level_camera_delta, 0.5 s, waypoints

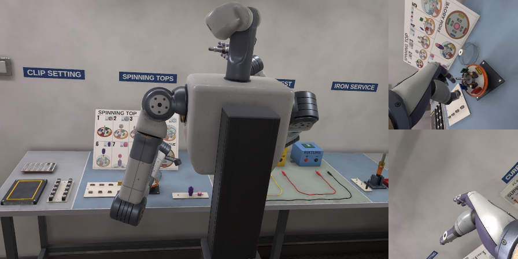R 109 164 1480, -92 -12 39, 40 -8 92, 96, tips 15 -12 123, 21 106 124, 4 106 125, -13 107 122, -28 104 102. L -183 714 1294, -46 89 -1, 12 5 -99, 13, tips 15 -27 125, 15 -66 126, 7 -43 74, -9 -41 65, -21 -39 59. Base. Camera 1594, 3 35 94, 100 -8 0

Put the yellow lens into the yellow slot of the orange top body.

R499500500500500500500 L456494506501585500501t500501500i500500500m500500500r500500500l500500500 B500500500
